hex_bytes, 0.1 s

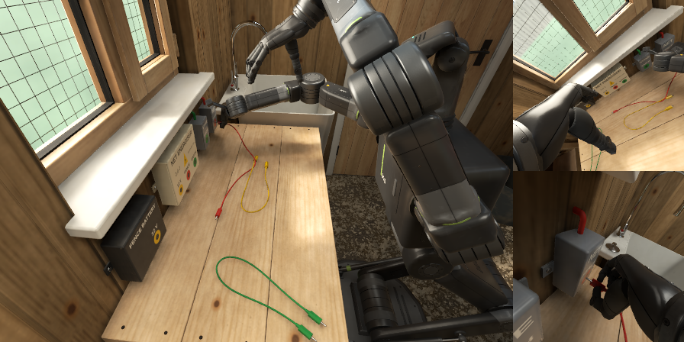R -162 572 1069, -34 92 21, -4 -24 97, 2, tips 19 34 107, 19 58 108, 6 45 63, -10 43 56, -22 42 51. L 46 220 653, 0 100 0, 99 0 -10, 96, tips 15 12 123, 21 -106 124, 4 -106 125, -13 -107 122, -28 -104 102. Base. Camera 641, 0 62 79, 100 1 0

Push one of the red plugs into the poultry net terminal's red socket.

7F78007FE800800800FFF7FA7CD8197F982D81A8008007F280180C7F4800800800800800800800800800000800800800800800800800800800800800800800800800800800800
